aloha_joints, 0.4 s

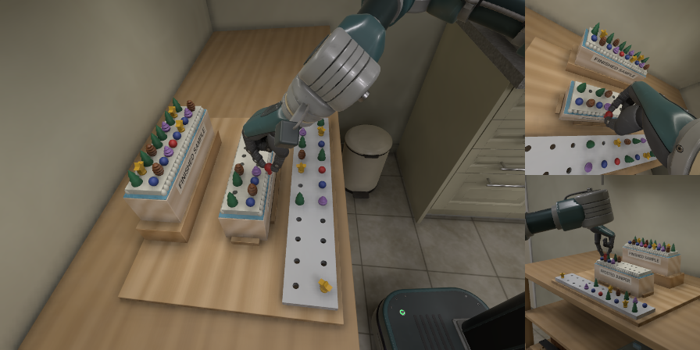R joints 110 49 -107 110 -116 85 -88, 570 -194 161, 0 -1 -100, 86 -51 0, 3, tips 15 34 124, 16 60 125, 7 44 64, -10 41 57, -22 40 52. Torso joints 664. Camera 549 145 518, 7 -66 -75, -100 1 -10
[1.926, 0.861, -1.860, 1.919, -2.017, 1.488, -1.536, 0.03, 0.015, 0.034, 0.124, 0.016, 0.060, 0.125, 0.007, 0.044, 0.064, -0.010, 0.041, 0.057, -0.022, 0.040, 0.052, 0.664]

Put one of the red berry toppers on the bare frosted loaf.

[1.913, 0.918, -1.895, 1.825, -2.046, 1.402, -1.633, 0.00, 0.016, 0.044, 0.121, 0.017, 0.050, 0.122, 0.007, 0.045, 0.063, -0.010, 0.042, 0.056, -0.021, 0.041, 0.051, 0.666]
